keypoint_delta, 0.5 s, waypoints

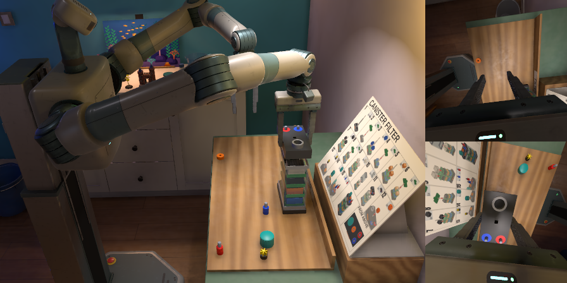R 223 667 1073, 0 100 0, -100 0 0, 79. L 81 670 1318, 0 100 0, 100 0 -1, 63. Base. Camera 1720, -3 52 85, 100 5 0

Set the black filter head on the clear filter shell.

R499526500496500498506500498 L500500500500500500500500500 B500500500
